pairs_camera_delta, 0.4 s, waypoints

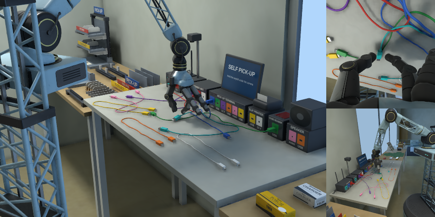R 71 -1 1961, 0 96 29, 80 17 -57, 23, tips 0 -24 176, 30 125 157, 0 22 178, -30 123 159. Base. Camera 705, -4 -94 -33

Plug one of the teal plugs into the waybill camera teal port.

position x=+1 y=+30 z=+11 rotation rx=-0.2 ry=-1.8 rz=-0.5 grip=-1 thumb thumb_x=+0 thumb_y=+0 thumb_z=+0 index index_x=+0 index_y=+0 index_z=+0 middle middle_x=+0 middle_y=+0 middle_z=+0 ring ring_x=+0 ring_y=+2 ring_z=-2 | base forward=+0 left=+0 turn_left=+0.0
